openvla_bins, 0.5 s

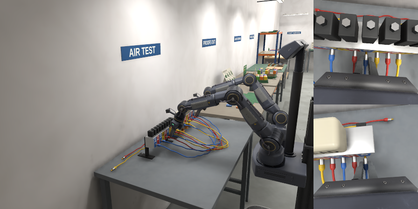R 328 87 1987, -32 83 46, 51 -26 82, 13. L 100 201 1617, -31 83 46, 52 -25 82, 13. Base. Camera 746, -4 -96 -27

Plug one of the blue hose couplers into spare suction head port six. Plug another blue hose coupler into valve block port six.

121 127 133 88 122 153 0 119 128 132 172 132 111 0 128 128 128
